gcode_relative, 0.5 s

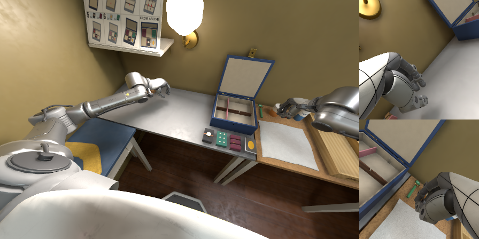R 642 -368 144, 0 0 -100, 100 8 0, 0, tips 21 63 125, 25 79 135, 7 62 135, -12 52 128. L 690 280 103, 27 -12 -96, -85 44 -30, 17, tips 16 -34 134, 26 -67 135, 7 -67 135, -11 -44 71. Base. Camera 128 21 605, 60 17 -78, 28 -96 0

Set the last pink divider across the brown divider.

T1 G91 G1 X0.0 Y0.3 Z0.1
T2 G91 G1 X17.7 Y98.6 Z-6.6 A-2.2 B-1.6 C14.6 S16.9
